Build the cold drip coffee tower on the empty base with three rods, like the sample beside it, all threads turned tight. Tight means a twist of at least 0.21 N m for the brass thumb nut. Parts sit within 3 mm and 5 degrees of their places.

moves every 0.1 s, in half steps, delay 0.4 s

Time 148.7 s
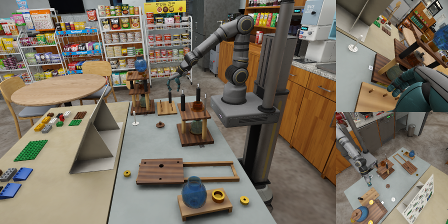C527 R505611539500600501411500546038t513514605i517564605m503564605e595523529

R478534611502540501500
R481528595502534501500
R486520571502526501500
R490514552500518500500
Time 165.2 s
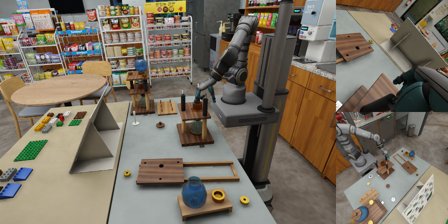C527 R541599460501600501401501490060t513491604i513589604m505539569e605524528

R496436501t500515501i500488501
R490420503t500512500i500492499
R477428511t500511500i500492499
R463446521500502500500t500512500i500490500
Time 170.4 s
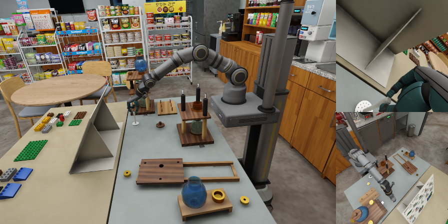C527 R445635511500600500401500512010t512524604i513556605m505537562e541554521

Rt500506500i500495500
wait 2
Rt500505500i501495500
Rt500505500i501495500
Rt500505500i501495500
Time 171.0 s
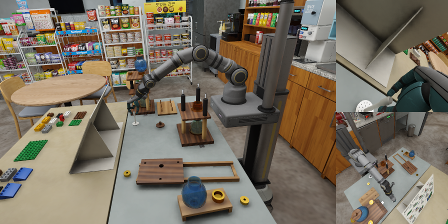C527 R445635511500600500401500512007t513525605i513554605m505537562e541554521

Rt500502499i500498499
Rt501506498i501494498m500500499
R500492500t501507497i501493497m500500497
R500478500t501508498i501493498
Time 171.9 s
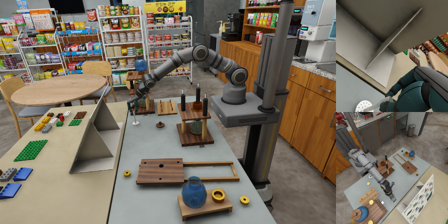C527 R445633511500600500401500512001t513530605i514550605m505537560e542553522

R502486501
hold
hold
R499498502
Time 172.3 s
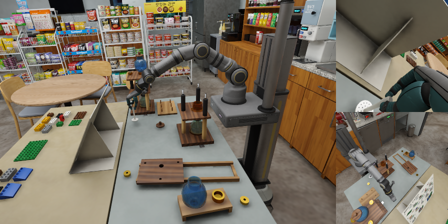C527 R445626511500600500401500512001t513530605i514550605m505537557e544551522

hold
hold
B500505500
B500514500
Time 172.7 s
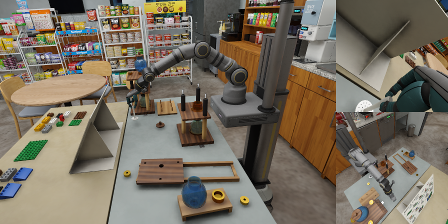C527 R445625511500600500401500512001t513530605i514550605m505537555e544550522

B500525500
B500535500
B500544500
B500552501
B500558501
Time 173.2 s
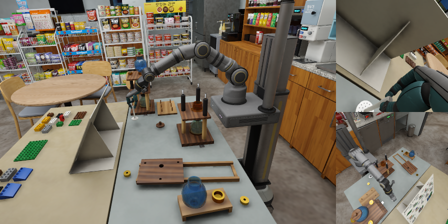C527 R445625510500600499401500512001t513530605i514550605m505537555e544550520

B500564501
B500568500
B500571500
B500572500
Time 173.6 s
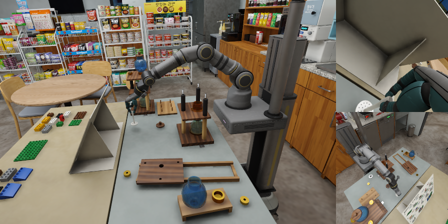C527 R447625489500600500401500512001t513530605i514550605m505537555e547550497

B500572501
B500569501
B500565501
B500560500
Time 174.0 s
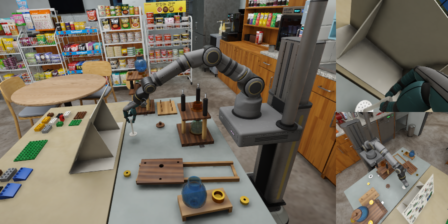C527 R451625461500600500401500512001t513530605i514550605m505537555e550550468

B500554500
B500547500
B500538500
B500528500
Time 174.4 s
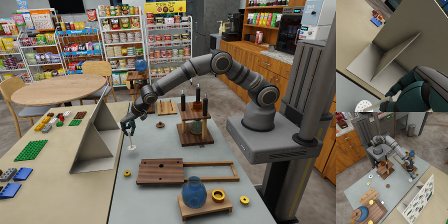C527 R454625432500600500401500512001t513530605i514550605m505537555e553550441

B500517500
B500507501
hold
hold
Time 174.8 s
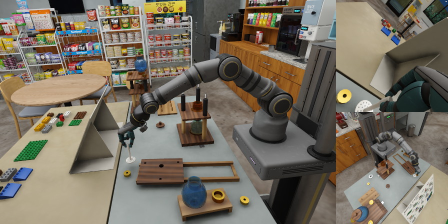C527 R456625414500600500401500512001t513530605i514550605m505537555e555550424

hold
hold
R514484514500504500500
R532468528500508500500
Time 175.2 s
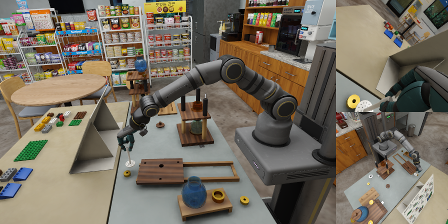C527 R456625411500600500401500512001t513530605i514550605m505537555e555550423

R554446546500512500500
R570430561500516500500
R582418569500518500500
R591412574500520500500
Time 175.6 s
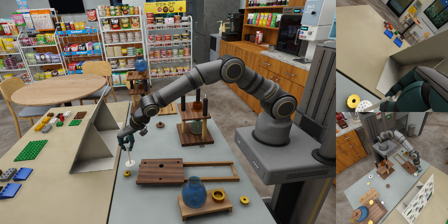C527 R457624412500600500401500512001t513530605i514550605m505537555e557548423

R592410577501520498500
R594410577501520498500
R593412579501520498500
R592410577499520497500
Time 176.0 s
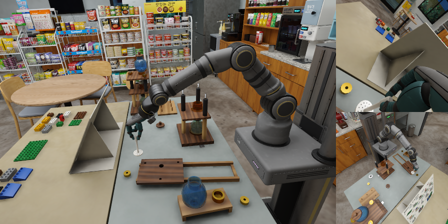C527 R467615420499600500402499520001t513530605i514550605m505537555e566539425

R592410577499522497500
R592410577501522498500
R591410579501522498500
R591410579501520498500
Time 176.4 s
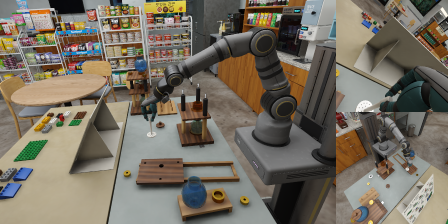C527 R483599434499600500405499532001t513530605i514550605m505537555e586527428

R592410577501520498500
R592410577501520498500
R590414576501520498500
R587422573501520498500
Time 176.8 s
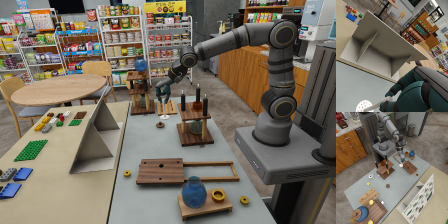C527 R498584446499600500410499543001t513530605i514550605m505537555e602524429

R578440568500518500500
R569462558500516500500t502507498
R559490550500514500500
R551518543501512498500
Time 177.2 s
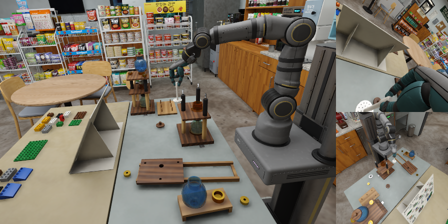C527 R513570458499600500415499553001t513530605i514550605m505537555e615524429

R547552542501510498500
R545580541501510498500
R542592538500510500500
R536588532500510500500
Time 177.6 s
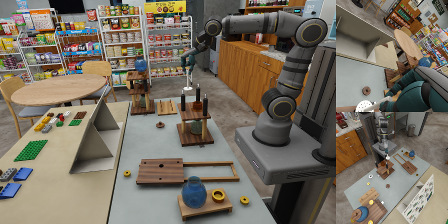C527 R525564468499600500420499560001t514530605i514550605m505537555e622525428

R526572522
R517554517
R509532510
hold
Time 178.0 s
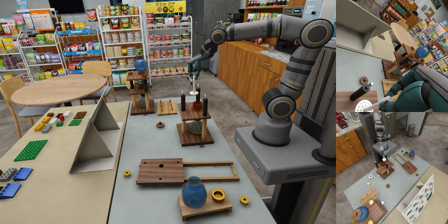C527 R532576474499600500424499565001t514530605i514550605m505537555e625526426

hold
hold
hold
hold
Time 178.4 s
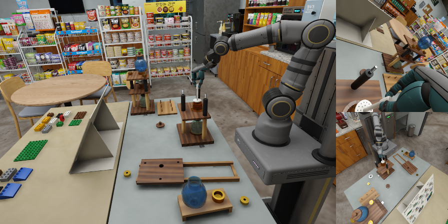C527 R535585477499600500425499566001t514530605i514550605m505537555e626526426

hold
hold
R497502501
hold
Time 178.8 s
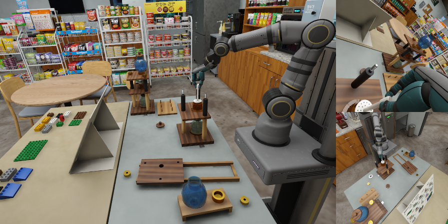C527 R535585477499600500425499566001t514530605i514550605m505537555e626526426

hold
hold
Rt500507498
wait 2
R497500501501502498500
R497504501
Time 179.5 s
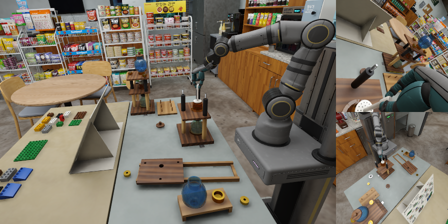C527 R535585477499600500425499566001t514530605i514550605m505537555e626526426

R497508501
R499512502
R500514500
R500514500
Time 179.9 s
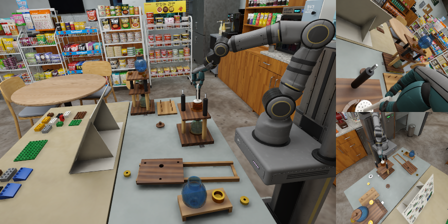C527 R535585477500600500426499567001t513530605i514550605m505537555e625526426

R498514499
R497514501
R497514501
R497514501
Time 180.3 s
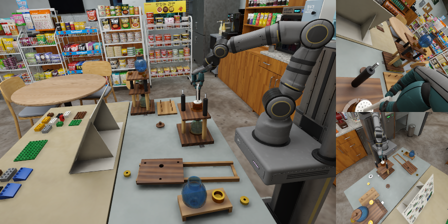C527 R535587477500600500426500567001t513530605i514550605m505537555e625526426

R500516500
R500516500
R498514499
R497514501
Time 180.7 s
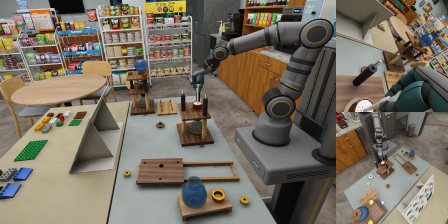C527 R535590477500600501426500567001t513530605i514550605m505537555e624525426

R497514501
R499516502
R498514499
R498514499
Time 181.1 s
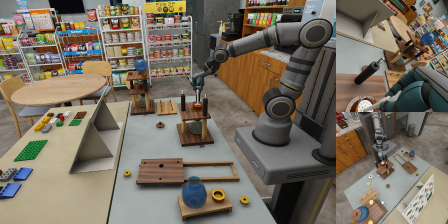C527 R535592477500600500426500567001t513530605i514550605m505537555e624525426

R498514499
R499514502
R499514502
R499514502
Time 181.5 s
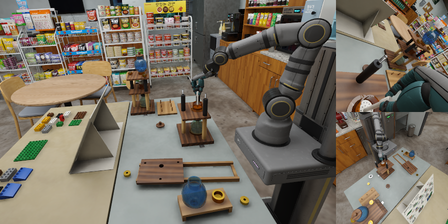C527 R535595477500600500426500567001t513530605i514550605m505537555e623525426

R498516499
R498514499
R498514499
R499514502
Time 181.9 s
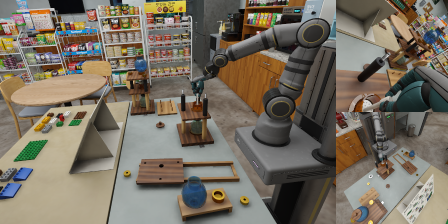C527 R535597477500600500426500567001t513530605i514550605m505537555e622525426

R497516501
R497516501
R498514499
R500512500
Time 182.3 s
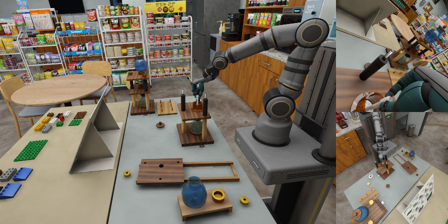C527 R535599477500600500426500567001t513530605i514550605m505537555e621525427

hold
hold
hold
Rt500506498i501495498
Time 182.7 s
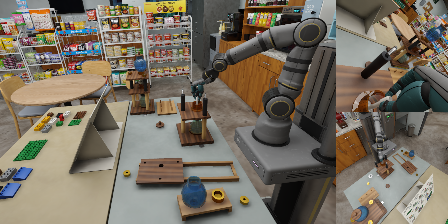C527 R535602477500600500426500567001t513530605i514550605m505537555e620524427

Rt500502499i500498499
Rt500499500i500501500
Rt500498500i500501500
Rt500498500i500502500
Rt500498500i499503500
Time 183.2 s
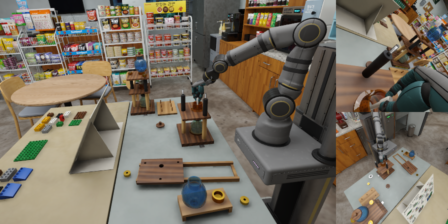C527 R535603477500600500426500567001t513530605i514550605m505537555e620524427

Rt500494500i499506500m500500501
Rt500491500i499508500m500499504
Ri500506500
Rt500496500i500503500m500500504
Rm500501503
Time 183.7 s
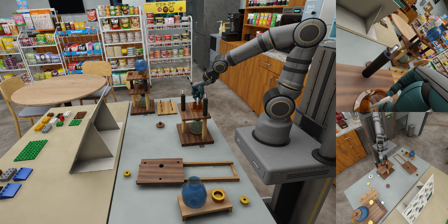C527 R535603477500600500426500567007t513526605i513554605m505537555e620524427

Rm500500502
R497496501m500500502
R497482501m500500502
R498466499
R498450499
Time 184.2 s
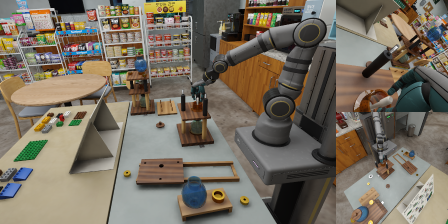C527 R535603477500600500426500567016t513519605i513560605m505537560e620524427

R498446499
R497450501
R499462502
R499476502
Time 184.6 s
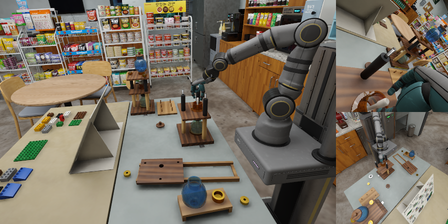C527 R535599477500600501426500567016t513519605i513560605m505537562e620525427

hold
R498496499
hold
hold
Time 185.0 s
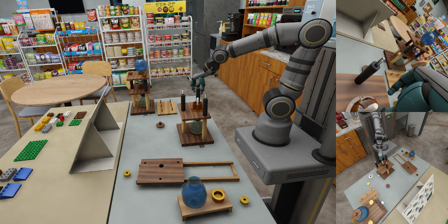C527 R535591477500600501426500567016t513519605i513560605m505537562e624525426

B496500500
B485499500
B469497500
B455495500
B445494500
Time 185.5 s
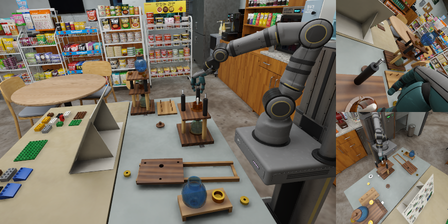C527 R535591477500600500426500567016t513519605i513560605m505537562e624525426

B442495500
B444495501
B452496501
B464496500
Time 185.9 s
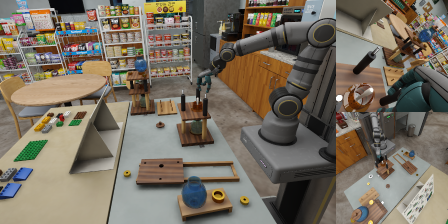C527 R549591480500600501426500567016t513519605i513560605m505537562e641525430

B481498500
hold
hold
hold
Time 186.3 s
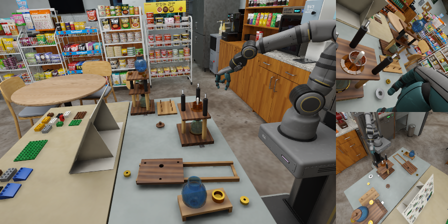C527 R571591485500600500426500567016t513519605i513560605m505537562e660525434

hold
hold
hold
R497502503
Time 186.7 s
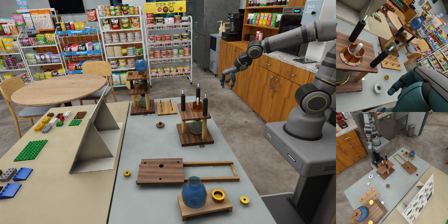C527 R573591485500600501426500567016t513519605i513560605m505537562e662525434

R489516513500498500500t500494500i500505500
R480534527500496500500t500489500i500511500
R467560546500494500500t500484500i500516500
R455578561500492500500t500484500i500516500
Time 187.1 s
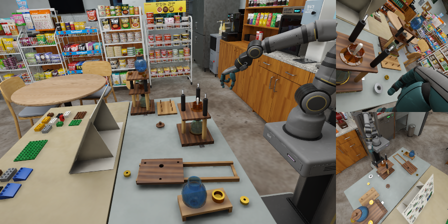C527 R573591485500600500426500567016t513519605i513560605m505537562e662525434

R449592571500490500500
R445598578500490500500
R446602583502490501500
R444604586502490501500
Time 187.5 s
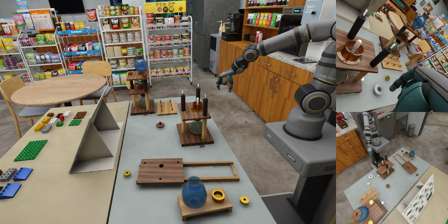C527 R570597490500600500424500565034t513508605i513572606m505537562e657524436

R444604586502490501500
R445606584502490501500
R444604580501490503500
R446600576499490502500
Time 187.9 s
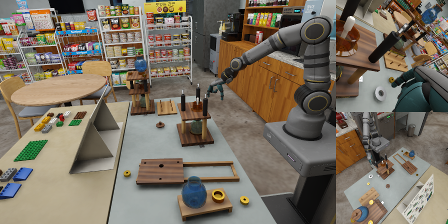C527 R560615503501600500420501560046t513499605i513580606m505537562e630526444

R451588568499492502500
R457572557499492502500
R468554544
R477538530499496502500
